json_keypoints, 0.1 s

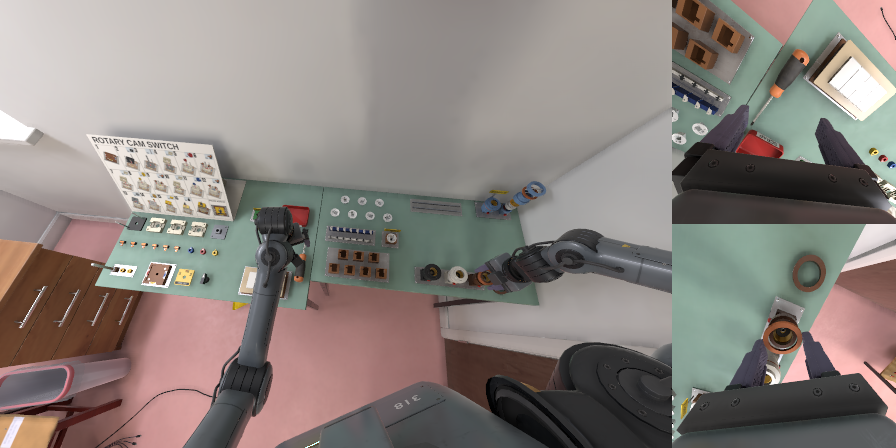R 167 -512 97, 0 -4 -100, -99 -12 0, 50. L 461 46 126, 0 0 -100, 0 100 0, 94. Base. Camera 215 -19 821, 37 -13 -92, -33 -94 0
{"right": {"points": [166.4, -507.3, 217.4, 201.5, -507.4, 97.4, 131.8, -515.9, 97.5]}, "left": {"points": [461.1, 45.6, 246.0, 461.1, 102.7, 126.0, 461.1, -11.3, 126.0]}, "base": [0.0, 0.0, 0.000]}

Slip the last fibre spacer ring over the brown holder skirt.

{"right": {"points": [166.8, -510.4, 215.8, 197.2, -511.2, 95.9, 137.0, -518.6, 96.0]}, "base": [0.0, -0.1, 0.000]}
